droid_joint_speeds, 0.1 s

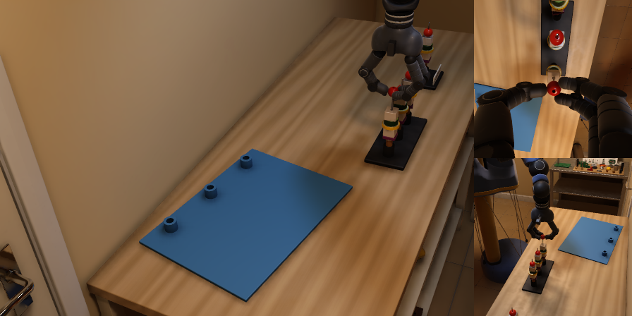R joints 11 138 -79 99 -23 39 -63, 132 -997 187, 1 0 -100, -83 55 -1, 14, tips 0 -21 159, 15 18 160, -15 14 160. Torso joints 672. Base. Camera 546 177 897, -3 -81 -58, -99 9 -8

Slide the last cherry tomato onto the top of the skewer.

[0.00, -0.08, -0.03, -0.04, 0.02, -0.04, -0.01, 0.93, 0.000, 0.000, 0.000, 0.000, 0.000, 0.000, 0.000, 0.000, 0.000, 0.000, 0.000, 0.000, 0.00]
